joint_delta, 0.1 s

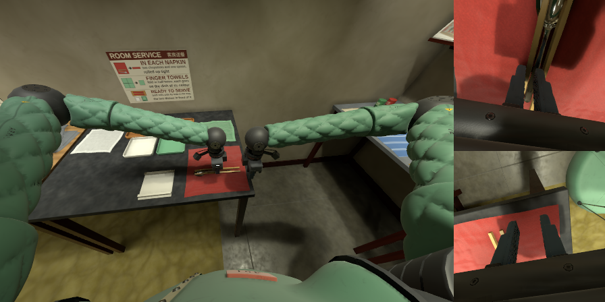R joints 86 52 -105 134 75 -78 -6, 527 -159 871, 0 0 -100, -100 1 0, 30. L joints 91 26 -112 118 80 -71 3, 589 -14 834, 0 0 -100, 100 0 0, 12. Torso joints 674. Base. Head -7 46. Camera 139 -1 1436, 69 -9 -72, -12 -99 1

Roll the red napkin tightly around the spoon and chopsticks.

L509514503520505495498508 B500500500 E500500
